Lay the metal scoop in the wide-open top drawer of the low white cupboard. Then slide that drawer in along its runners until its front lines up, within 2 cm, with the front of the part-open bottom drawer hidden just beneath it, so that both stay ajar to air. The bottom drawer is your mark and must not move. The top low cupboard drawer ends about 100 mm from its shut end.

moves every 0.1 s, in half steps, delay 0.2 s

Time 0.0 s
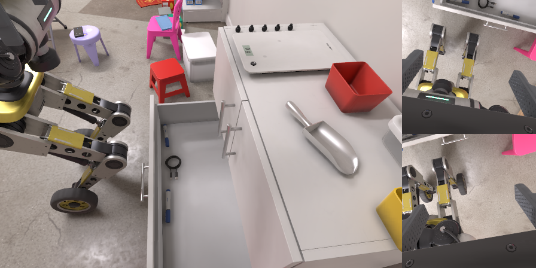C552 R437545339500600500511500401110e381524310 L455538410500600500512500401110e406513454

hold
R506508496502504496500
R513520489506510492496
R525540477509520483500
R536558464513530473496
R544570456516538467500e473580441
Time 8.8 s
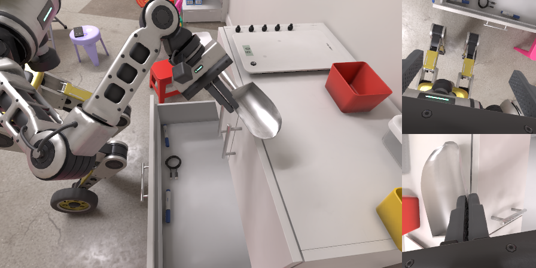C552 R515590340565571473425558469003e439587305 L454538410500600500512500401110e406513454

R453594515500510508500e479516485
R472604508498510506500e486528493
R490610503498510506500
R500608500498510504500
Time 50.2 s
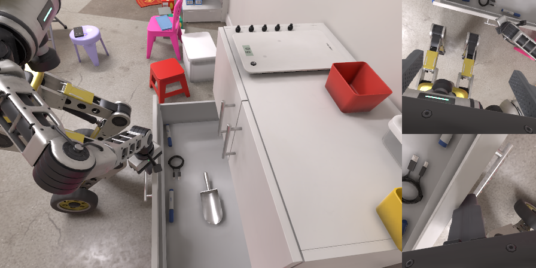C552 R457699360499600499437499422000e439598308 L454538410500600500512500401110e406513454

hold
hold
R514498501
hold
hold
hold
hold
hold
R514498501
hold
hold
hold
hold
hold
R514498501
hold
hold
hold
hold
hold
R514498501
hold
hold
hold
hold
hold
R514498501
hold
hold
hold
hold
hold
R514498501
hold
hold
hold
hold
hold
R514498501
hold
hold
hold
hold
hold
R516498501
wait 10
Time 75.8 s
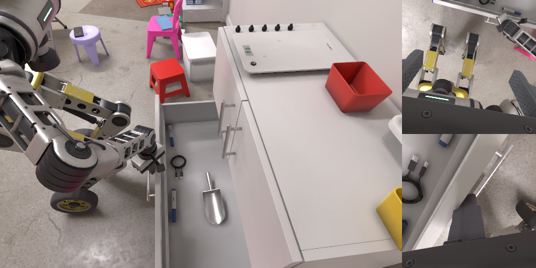C552 R460699361499600499437499422000e440598309 L454538410500600500512500401110e406513454

hold
R514498501
hold
hold
hold
hold
hold
hold
hold
hold
hold
hold
hold
hold
hold
hold
hold
hold
hold
R514498501
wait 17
R514498501
hold
hold
hold
hold
hold
hold
hold
hold
hold
hold
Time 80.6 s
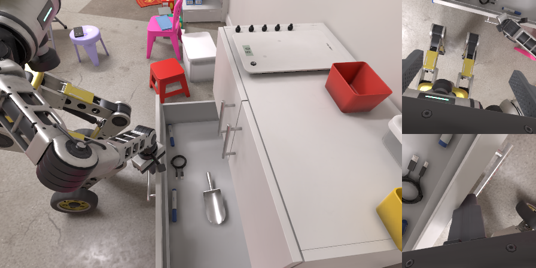C552 R460699361499600499437499422000e440598309 L454538410500600500512500401110e406513454

hold
hold
hold
hold
hold
hold
hold
R514498501
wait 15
R514498501
hold
hold
hold
hold
hold
hold
hold
hold
hold
hold
hold
hold
hold
hold
R514498501
hold
hold
hold
hold
hold
hold
hold
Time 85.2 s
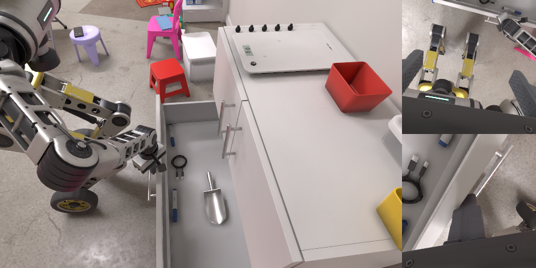C552 R461699361499600499437499422000e440598310 L454538410500600500512500401110e406513454

hold
hold
hold
hold
hold
hold
hold
hold
hold
hold
hold
R514498501
hold
hold
hold
hold
hold
hold
hold
hold
hold
hold
hold
hold
hold
hold
hold
hold
R514498501
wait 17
R514498501
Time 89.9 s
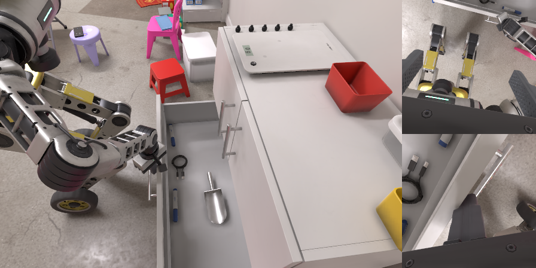C552 R461699361499600499437499422000e440598310 L454538410500600500512500401110e406513454

hold
hold
hold
hold
hold
hold
hold
hold
hold
hold
hold
hold
hold
hold
hold
R514498501
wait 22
R514498501
hold
hold
hold
hold
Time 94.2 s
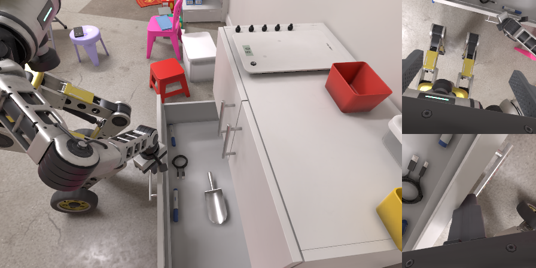C552 R462699361499600499437499422000e440598310 L454538410500600500512500401110e406513454

hold
hold
hold
hold
hold
hold
hold
hold
hold
hold
hold
hold
hold
hold
hold
hold
hold
hold
hold
R514498501
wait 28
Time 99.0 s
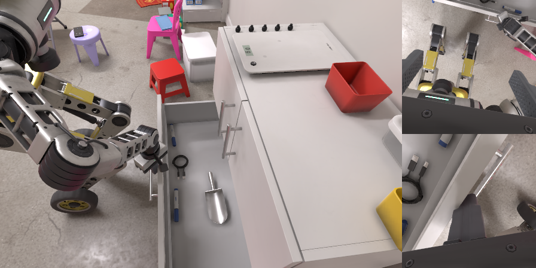C552 R462699361499600499437499422000e440598310 L454538410500600500512500401110e406513454

hold
hold
R512498501
hold
hold
R514498501
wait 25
R514498501
hold
hold
hold
hold
hold
hold
hold
hold
hold
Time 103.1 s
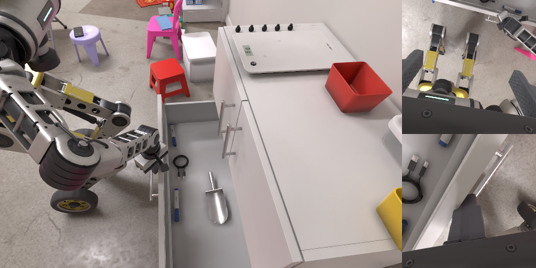C552 R462699361499600499437499422000e441598310 L454538410500600500512500401110e406513454

hold
hold
hold
hold
hold
hold
hold
hold
hold
hold
hold
hold
hold
hold
hold
hold
hold
hold
hold
R514498501
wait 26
R514498501
hold
hold
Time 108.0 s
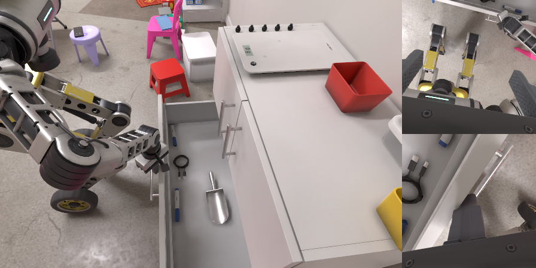C552 R463699361499600499437499422000e441598310 L454538410500600500512500401110e406513454

hold
hold
hold
hold
hold
hold
hold
hold
hold
hold
hold
hold
hold
hold
hold
hold
hold
hold
hold
hold
hold
R514498501
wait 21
R514498501
hold
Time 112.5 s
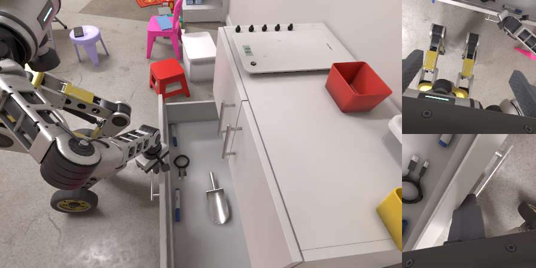C552 R463699361499600499437499422000e441598311 L454538410500600500512500401110e406513454

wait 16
R514498501
hold
hold
hold
hold
hold
hold
hold
hold
hold
hold
hold
hold
hold
R514498501
hold
hold
hold
hold
hold
hold
hold
hold
hold
hold
hold
hold
hold
hold
R514498501
hold
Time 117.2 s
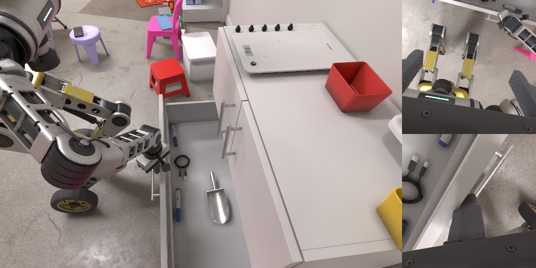C552 R464699361499600499437499422000e441598311 L454538410500600500512500401110e406513454

hold
hold
hold
hold
hold
hold
hold
hold
hold
hold
hold
hold
hold
hold
hold
hold
R514498501
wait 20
R514498501
hold
hold
hold
hold
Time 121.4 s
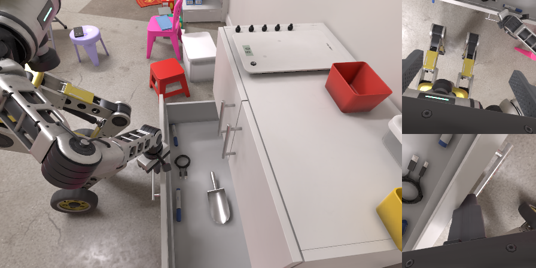C552 R464699361499600499437499422000e441598311 L454538410500600500512500401110e406513454

hold
hold
hold
hold
hold
hold
hold
hold
hold
hold
hold
hold
hold
hold
hold
hold
hold
hold
R514498501
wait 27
R514498501
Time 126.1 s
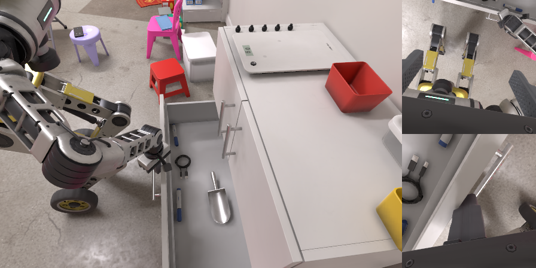C552 R465699361499600499437499422000e441598311 L454538410500600500512500401110e406513454

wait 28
R514498501
hold
hold
hold
hold
hold
hold
hold
hold
hold
hold
hold
hold
hold
hold
hold
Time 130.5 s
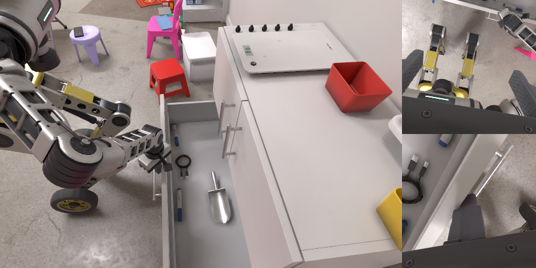C552 R465699361499600499437499422000e442598311 L454538410500600500512500401110e406513454

hold
hold
hold
hold
hold
hold
hold
hold
hold
hold
hold
R514498501
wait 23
R514498501
hold
hold
hold
hold
hold
hold
hold
hold
hold
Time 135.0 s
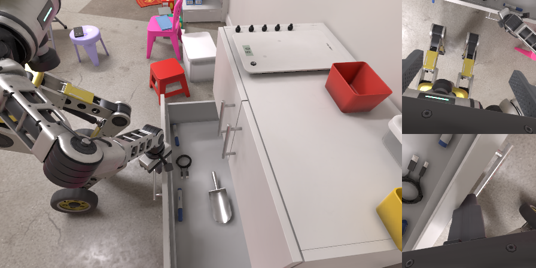C552 R466699361499600499437499422000e442598312 L454538410500600500512500401110e406513454

hold
hold
hold
hold
hold
hold
hold
hold
hold
hold
hold
hold
hold
hold
hold
hold
hold
hold
hold
R514498501
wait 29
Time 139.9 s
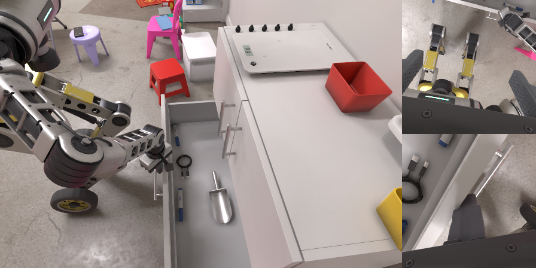C552 R466699361499600499437499422000e442599312 L454538410500600500512500401110e406513454

hold
R512498501
hold
hold
hold
hold
hold
hold
hold
hold
R512498501
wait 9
R512498501
hold
hold
hold
hold
hold
hold
hold
hold
R512498501
hold
hold
hold
hold
hold
hold
hold
hold
R512498501
hold
hold
hold
hold
hold
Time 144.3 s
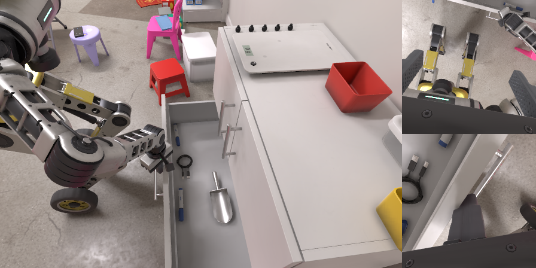C552 R467699362499600499437499422000e442599312 L454538410500600500512500401110e406513454

hold
hold
hold
R512498501
hold
hold
hold
hold
hold
hold
hold
R512498501
hold
hold
hold
hold
hold
hold
hold
hold
R512498501
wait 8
R512498501
hold
hold
hold
hold
hold
hold
hold
R512498501
hold
hold
hold
hold
hold
hold
R512498501
hold
hold
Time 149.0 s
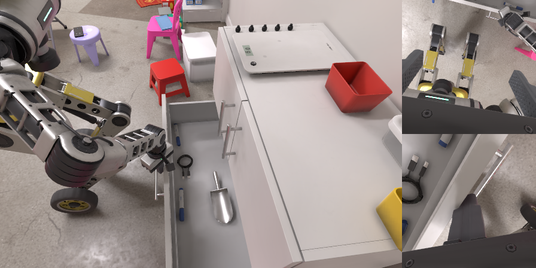C552 R467699362499600499437499422000e442599312 L454538410500600500512500401110e406513454

hold
hold
hold
hold
R512498501
hold
hold
hold
hold
hold
hold
R512498501
hold
hold
hold
hold
R514498501
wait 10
R502500500
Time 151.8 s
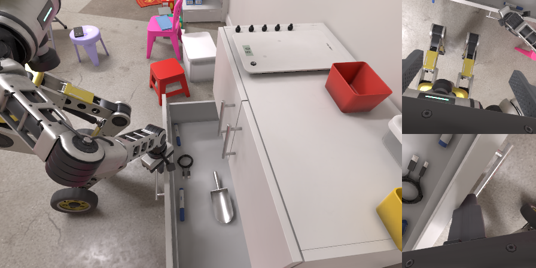C552 R468699362499600499437499422000e442599312 L454538410500600500512500401110e406513454

hold
hold
hold
hold
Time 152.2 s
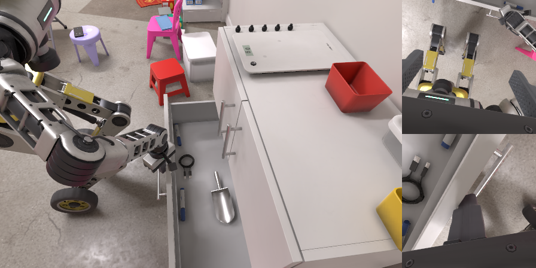C552 R469699362500600500437500422000e443598313 L455538410500600500512500401110e406513454

hold
hold
R510500501500500498500
R520500503502500496500
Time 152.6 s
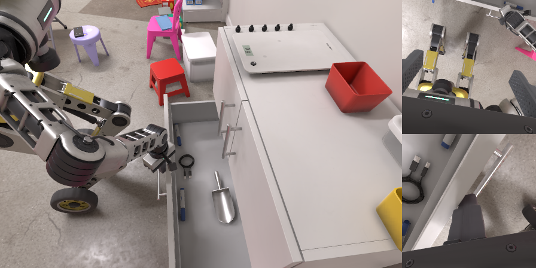C552 R469699362500600500437500422000e443598313 L455538410500600500512500401110e406513454

R528500504502500492500
R536500504501500490500
R544500506501498490500e513496513
R552500507501498488500
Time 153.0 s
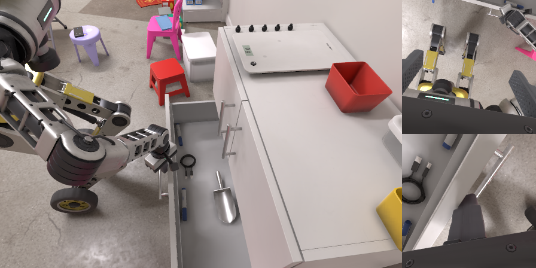C552 R473699362503600500437502422000e443599313 L454538410500600500512500401110e406513454

R563500509501500484500
R569498508503500482500
R573498508503500482500
R573498508503500482500
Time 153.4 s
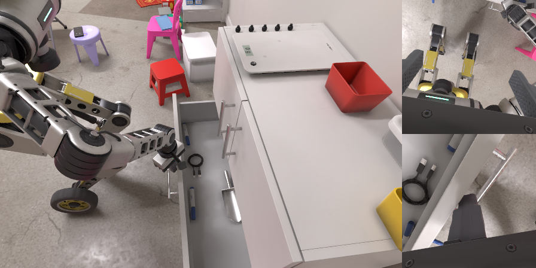C552 R481699363510599500438507422000e445599316 L454538410500600500512500401110e406513454

R565496508503500484500
R554496507501498486500
R542496506
R534494506502500494500
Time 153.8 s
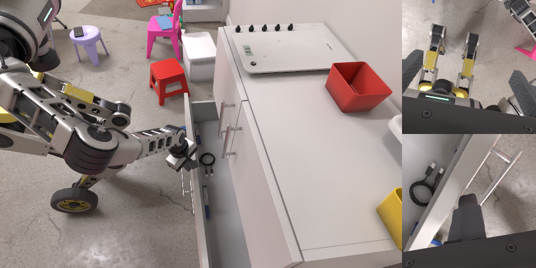C552 R495699365521598502439515422000e448600320 L455538410500600500512500401110e406514454

R528496504
R524496505
R516496503
hold
